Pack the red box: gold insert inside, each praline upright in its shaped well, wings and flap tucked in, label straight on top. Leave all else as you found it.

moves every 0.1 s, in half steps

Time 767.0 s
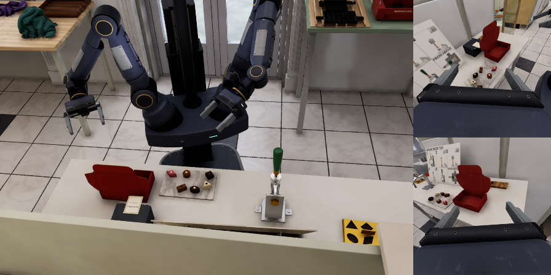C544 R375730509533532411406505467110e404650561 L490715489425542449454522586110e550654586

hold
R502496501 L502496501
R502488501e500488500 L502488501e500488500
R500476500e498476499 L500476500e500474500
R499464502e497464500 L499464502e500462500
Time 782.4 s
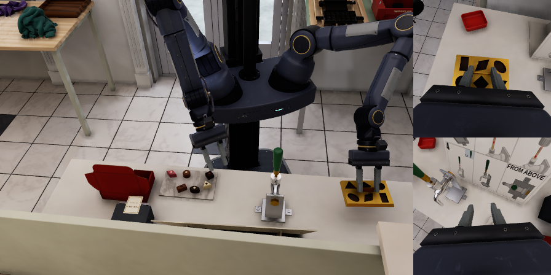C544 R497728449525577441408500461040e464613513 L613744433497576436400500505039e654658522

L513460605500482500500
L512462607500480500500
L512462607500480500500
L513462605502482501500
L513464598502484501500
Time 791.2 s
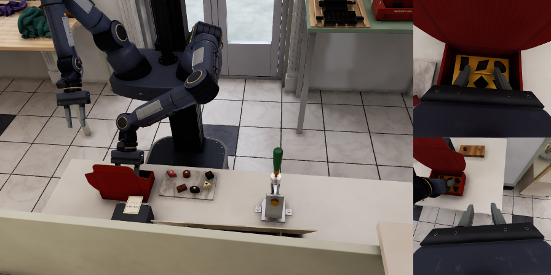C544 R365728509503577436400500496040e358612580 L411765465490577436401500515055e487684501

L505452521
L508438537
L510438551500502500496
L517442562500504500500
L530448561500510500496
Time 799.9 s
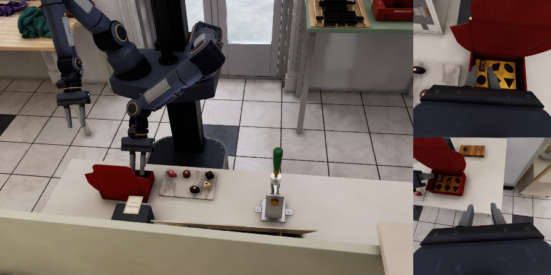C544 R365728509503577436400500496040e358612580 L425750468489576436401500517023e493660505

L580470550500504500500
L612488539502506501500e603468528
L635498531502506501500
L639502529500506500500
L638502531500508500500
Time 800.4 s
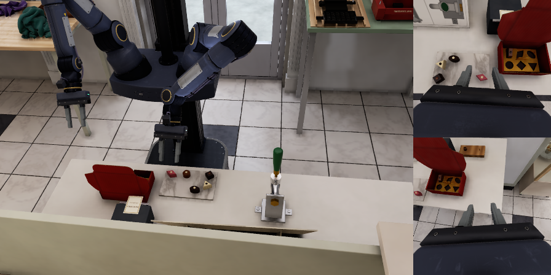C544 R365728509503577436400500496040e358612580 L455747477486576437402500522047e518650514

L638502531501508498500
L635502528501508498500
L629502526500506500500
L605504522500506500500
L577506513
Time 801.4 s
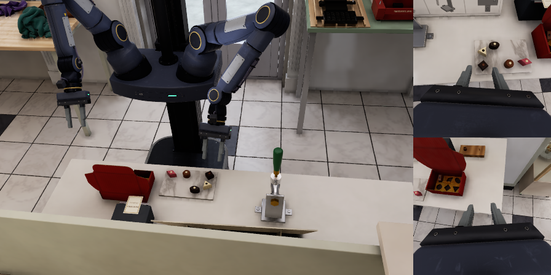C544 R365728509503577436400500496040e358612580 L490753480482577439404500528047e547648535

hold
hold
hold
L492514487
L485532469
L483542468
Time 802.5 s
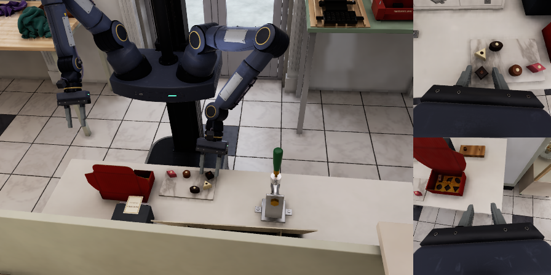C544 R365728509503577436400500496040e358612580 L486765473482577439404500528047e546661526

hold
L499498502500500500496
hold
L502498501500500500496
L502498501
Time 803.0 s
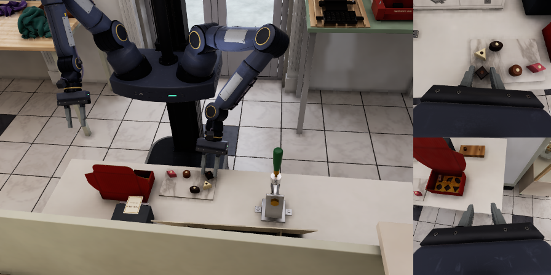C544 R365728509503577436400500496040e358612580 L486765473482577439404500528035e546661526

L500498503500500500496
hold
L499498502
L500498500498500499496
hold
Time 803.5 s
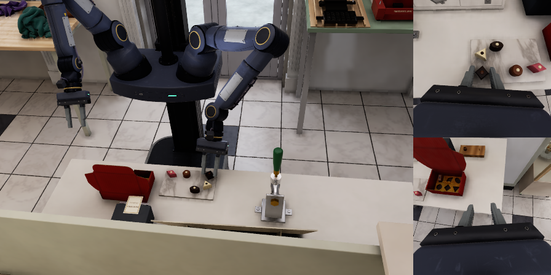C544 R365728509503577436400500496040e358612580 L486765473482577438404500528034e546661526

hold
L500476503
L498452503
L485444507
L467450508
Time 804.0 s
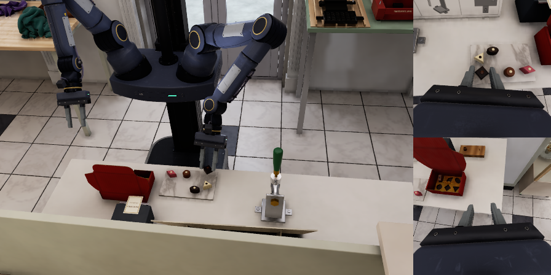C544 R365728509503577436400500496040e358612580 L484756474482577438404500528034e544653528

L433464514500496500500
L402480520500494500500
L381488525500494500500
L374488528500494500500
L370488530500494500500
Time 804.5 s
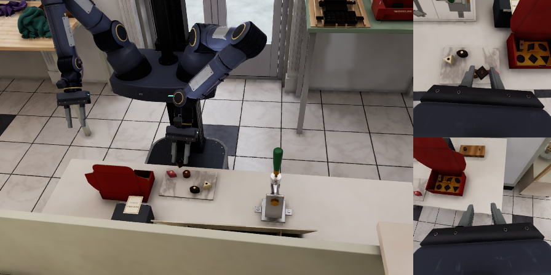C544 R365728509503577436400500496040e358612580 L457752479485577438403500524034e526653516

L369488529500492500500
L371488528500492500500
L371488528500494500500
L380488527499494502500
L395490523499494502500
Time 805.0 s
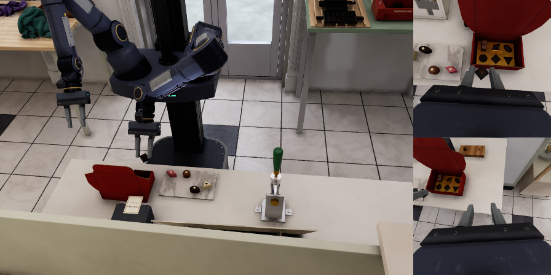C544 R365728509503577436400500496040e358612580 L424749486489577437401500517034e495659506

L423496511
L450500498
L474506489
L484510484500500500500
L492512477
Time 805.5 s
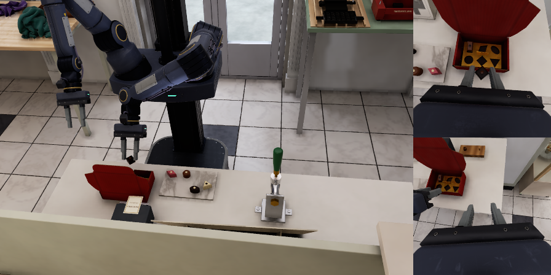C544 R365728509503577436400500496040e358612580 L414750484490577437401500516034e483662505

L494512474
L497514473
L500512476
L501508486
L501502496
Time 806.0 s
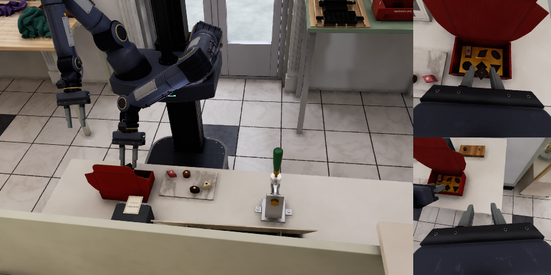C544 R365728509503577436400500496040e358612581 L413754478490577437401500516034e483665504

hold
hold
hold
L497510483500496500500
L495520466500494500500
L495530466
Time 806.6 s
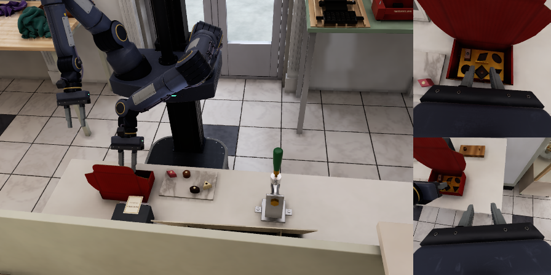C544 R365728509503577436400500496040e358612581 L412756474492577437401500514034e482667503

L498532479499498502500
L501532491
L501528498
L500522500
L502518501500500500510
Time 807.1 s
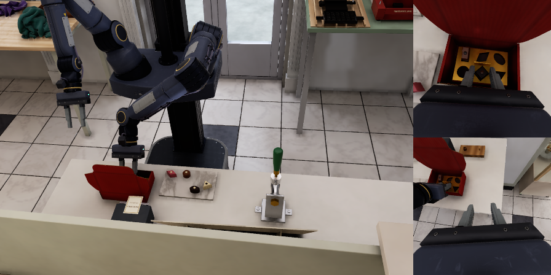C544 R365728509503577436400500496040e358612581 L412764471492577436401500513034e480673503

L503510502500500500505
L502502501
hold
hold
hold
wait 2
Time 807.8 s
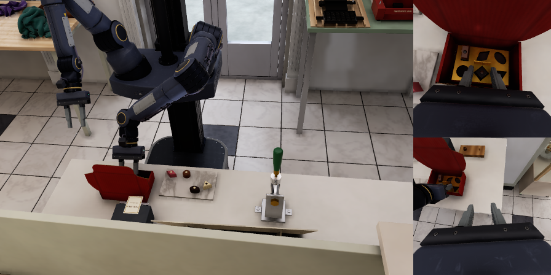C544 R365728509503577436400500496040e358612581 L412765471492577436401500513039e479674502

L504476505
L503452512e512470504
L506436529e515460506
L511436547500500500496e517458507
L519438556501506498500
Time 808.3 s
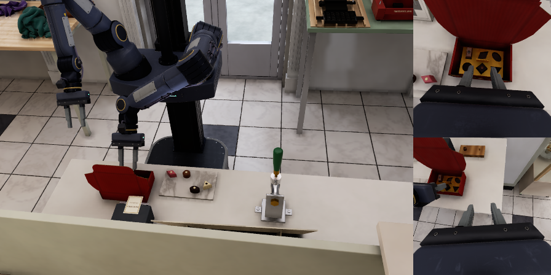C544 R365728509503577436400500496040e358612581 L413753478491577436401500513039e482666504

L530448551503516500500
L555468530504540498500
L578490504507560497500
L595500492508574496500
L595502492508576496500
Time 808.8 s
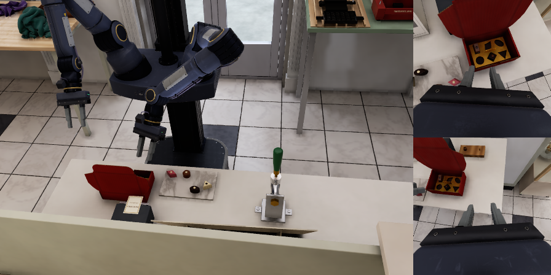C544 R365728509503577436400500496040e358612580 L431747482467580450418501557035e508653509

L578502495507560497500
L555500495504544498500
L541502498502534497500
L541502498502532497500
L542500496502532497500
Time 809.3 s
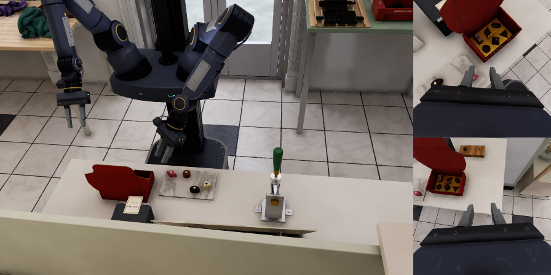C544 R365728509503577436400500496040e358612580 L443748481454582467442500581035e517640520

L547496492501538498500e416436524
L552496493501542498500
L560500499504544495500
L557504499504542495500
L550506499504538495500
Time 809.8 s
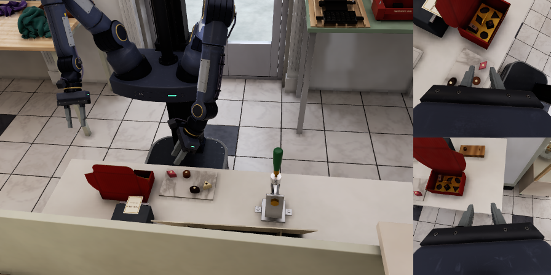C544 R365728509503577436400500496040e358612580 L458748479447584488478500598035e504631523

L531512498502528497500
L508518499500516497500
L490522500
L483522500
L486516499
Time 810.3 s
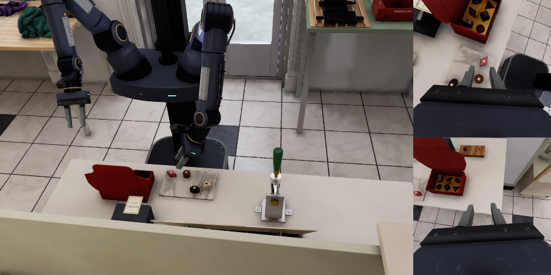C544 R365728509503577436400500496040e358612580 L458753479447585494489500599035e502635519

hold
L499500502500500500500
hold
L502498501
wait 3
L480516503
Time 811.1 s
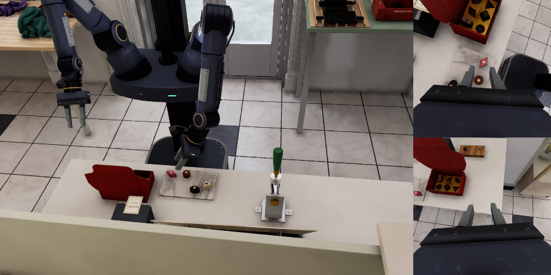C544 R365728509503577436400500496040e358612580 L458754479447585494489500599035e502636519

L463532503
L458542504500502500500
L468538504
L479536505
L493530503499500502496
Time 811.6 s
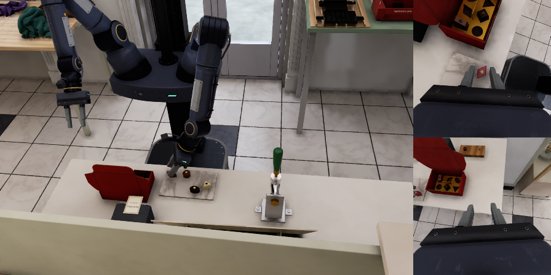C544 R365728509503577436400500496040e358612580 L449763479447585495490500599035e499643513

hold
L502504501500500500500
hold
L500498503500500500496
hold
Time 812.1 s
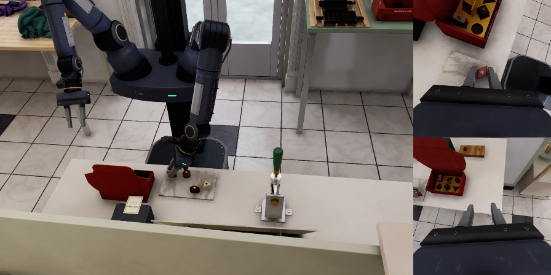C544 R365728509503577436400500496040e358612580 L449765479447585495490500599027e499646512

L500498503500500500496
hold
L500498500500500500496
hold
hold
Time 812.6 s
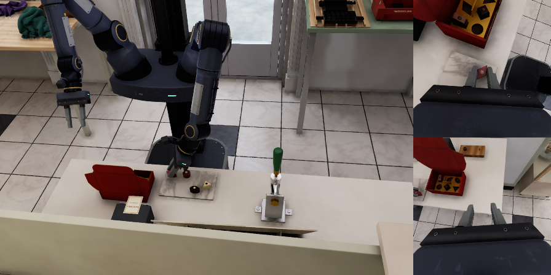C544 R365728509503577436400500496040e358612580 L449765479447585495490500599022e499645512

hold
L500474503500500500496
L499448502500498500500
L492432501500490500500
L478432499500478500500
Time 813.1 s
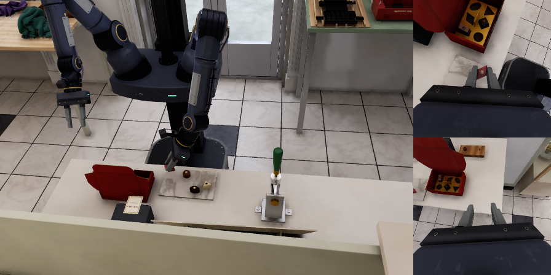C544 R365728509503577436400500496040e358612580 L448755479448585492484500599021e498638516

L456430496500456500500
L439434493500436500500
L420448492498424499500
L411472493498422499500
L407500495500422500500
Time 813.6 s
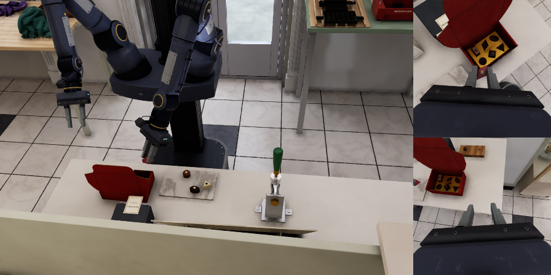C544 R365728509503577436400500496040e358612580 L429743477462585464431500573021e485627526

L417520495500428500500
L436528493498444499500
L455526490497462500500
L471522486499478502500
L481518482500488500500
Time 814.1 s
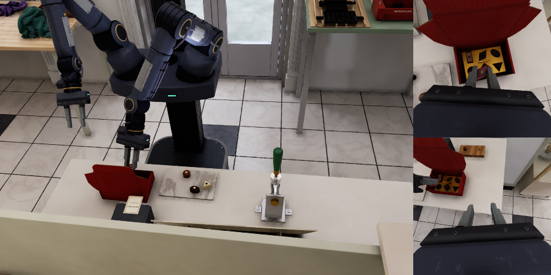C544 R365728509503577436400500496040e358612580 L416750474478585452409500541021e469635522

L486514478
L489516475
L490514473
L490514476
L495506486
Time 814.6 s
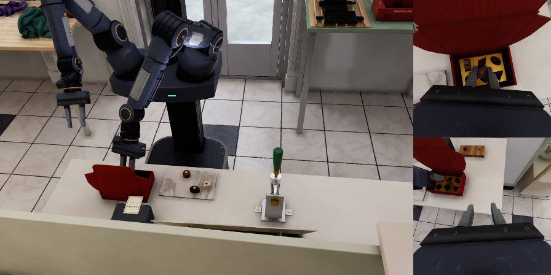C544 R365728509503577436400500496040e358612580 L412754467479585452408500540021e465641519

L501502496
hold
hold
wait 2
L494510484
L486520468
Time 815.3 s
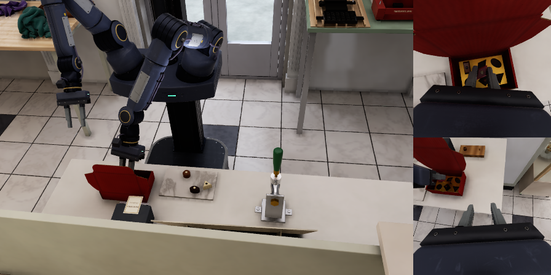C544 R365728509503577436400500496040e358612580 L412756464479585452408500540021e465642518

L486530468
L491532479
L497530490
L501528498
L502522501
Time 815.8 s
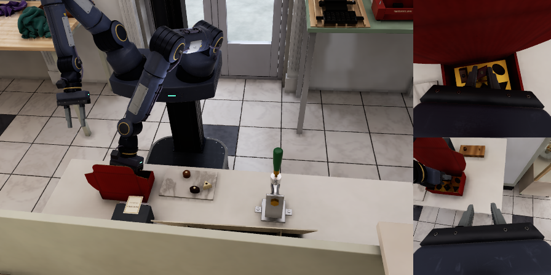C544 R365728509503577436400500496040e358612580 L410763460479585452408500540021e462651514

L502518501500500500510
L500510503500500500505
hold
hold
L503498502
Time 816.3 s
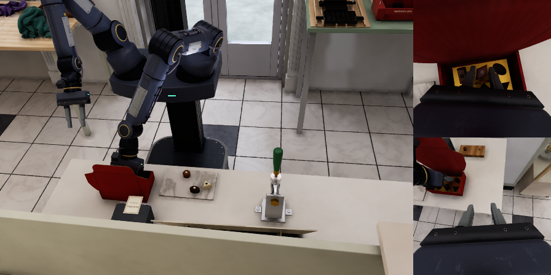C544 R365728509503577436400500496040e358612580 L410766460479585452408500540026e461653514

hold
hold
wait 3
L502476504
L506452509
L513438527
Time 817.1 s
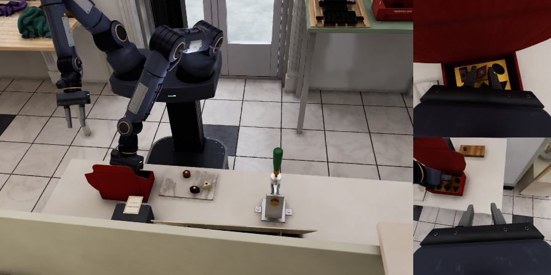C544 R365728509503577436400500496040e358612580 L410761461479585452408500540026e463649515

L523436546500498500514
L537440559499496502500
L553450560497494500500
L585470554494486501500
L614486547493478503500
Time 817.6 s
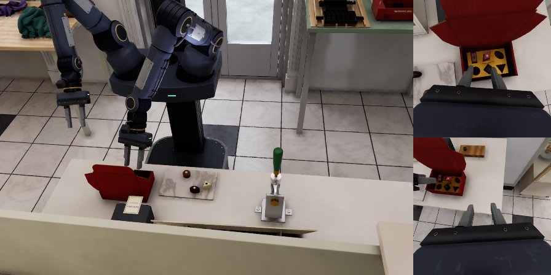C544 R365728509503577436400500496040e358612580 L422747474481584448406501535040e471632523

L630498542492474504500
L638502541490472503500
L632502539489472502500
L625502538489474502500
L604504530492478501500
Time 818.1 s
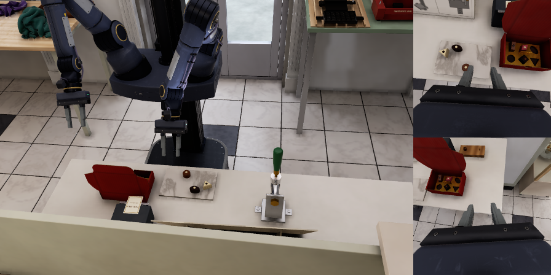C544 R365728509503577436400500496040e358612580 L456747485493578438401500511040e493630522

L573506518494484501500
L543512502
L521518491498496499500
L506524485
L502522484
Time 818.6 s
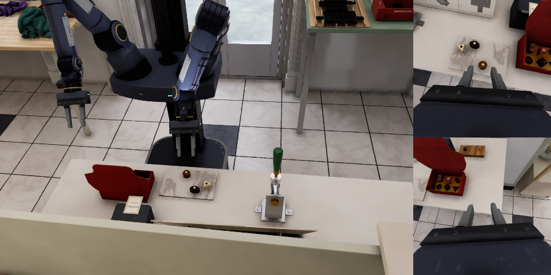C544 R365728509503577436400500496040e358612580 L467751485497577436400500504040e499635519

L500514490
hold
hold
hold
L498516486
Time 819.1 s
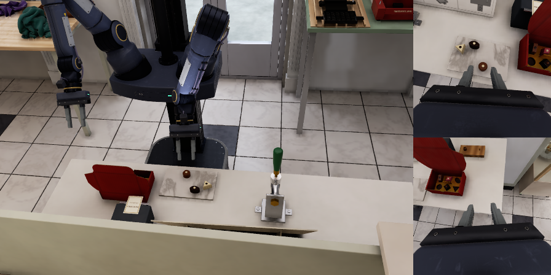C544 R365728509503577436400500496040e358612580 L466754483497577436400500504040e499637517

L495534469
L495542466
L497538473
L498534486
L501530496500500500496
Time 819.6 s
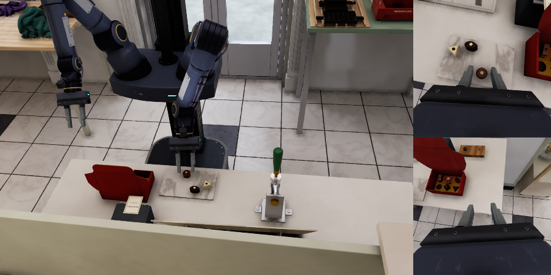C544 R365728509503577436400500496040e358612580 L465764476498577436400500504040e497646511

hold
hold
hold
L499498502500500500496
hold
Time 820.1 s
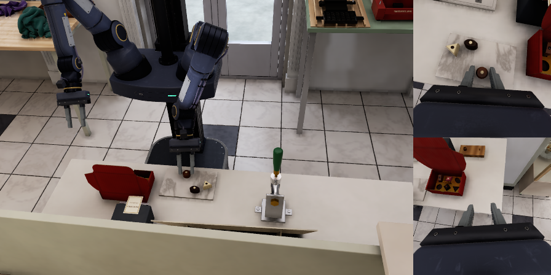C544 R365728509503577436400500496040e358612580 L465765476498577436400500504034e497648510

L500498500500500500496
hold
L502498501500500500496
hold
hold
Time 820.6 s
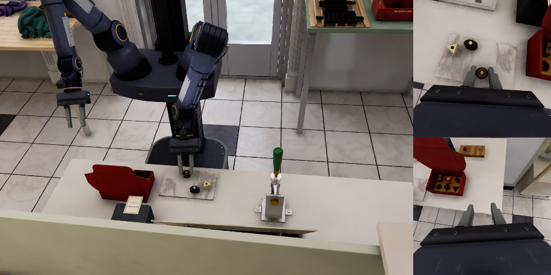C544 R365728509503577436400500496040e358612580 L465765476498577436400500504028e497648510

L500472503500500500496
L498448503e495450528
L480440508e484444533
L458450514500502500500e467456528
L419462523498504499500e440474518
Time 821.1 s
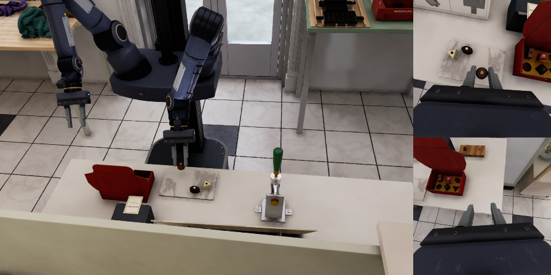C544 R365728509503577436400500496040e358612580 L461755478497577436400500504028e494638516

L386472531498506499500e415486512
L371480535500506500500e403496514
L377482534
L398486525499504502500
L430494511499504502500
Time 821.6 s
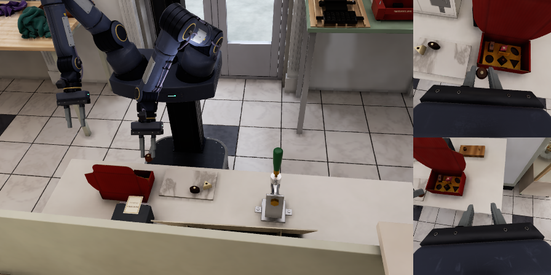C544 R365728509503577436400500496040e358612581 L429749485495576436400500509028e472636520

L458502497
L478508486
L489512477
L497514470
L499514470
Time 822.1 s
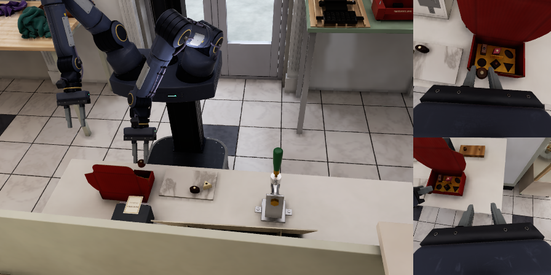C544 R365728509503577436400500496040e358612581 L424752480494577436400500509028e468640519

L499512474
L501508486
hold
hold
L502498501
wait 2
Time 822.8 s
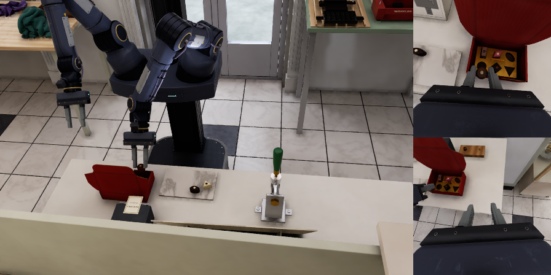C544 R365728509503577436400500496040e358612581 L424754477494576436400500509028e468642517

L498508482
L497520463
L498528462
L498532472
L499530487
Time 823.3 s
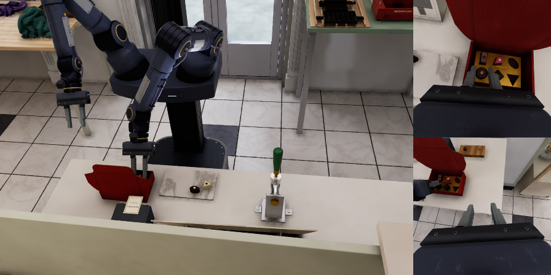C544 R365728509503577436400500496040e358612581 L423759470494577436400500509028e467648514

L501530498
L502524501
L502520501500500500510
L502510501500500500505
hold
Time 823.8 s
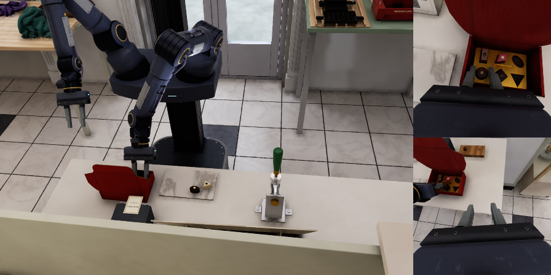C544 R365728509503577436400500496040e358612581 L423765469494576436400500509037e466653512

hold
hold
hold
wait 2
L502478501
L500458500497500500496
